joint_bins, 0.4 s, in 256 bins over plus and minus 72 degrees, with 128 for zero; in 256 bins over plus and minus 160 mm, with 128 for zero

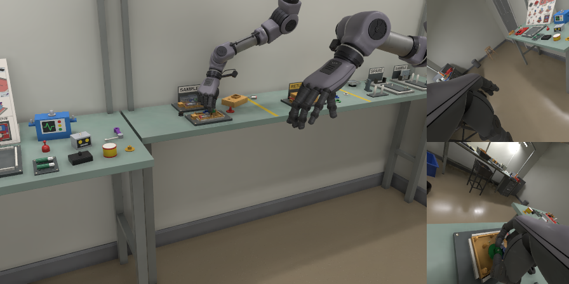R joints -12 22 82 62 -47 -66, 341 -342 28, 3 4 -100, 75 66 5, 5, tips 15 31 108, 22 58 110, 5 45 65, -12 42 57, -28 40 52. L joints -10 30 119 21 -69 15, 435 380 272, 0 0 -100, -100 0 0, 96, tips 15 12 123, 26 -105 124, 5 -106 125, -16 -106 122, -40 -102 103. Torso joints 680. Base. Camera 1027 1029 587, -41 -81 -41, -90 44 3

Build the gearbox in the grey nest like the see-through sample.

125 130 133 127 128 131 23 128 128 128 128 129 128 128 128 129 128 128 129 128 128 129 128 128 128 128 128 128 255 128 128 128 128 128 128 128 128 128 128 128 128 128 128 128 128 128 128 128
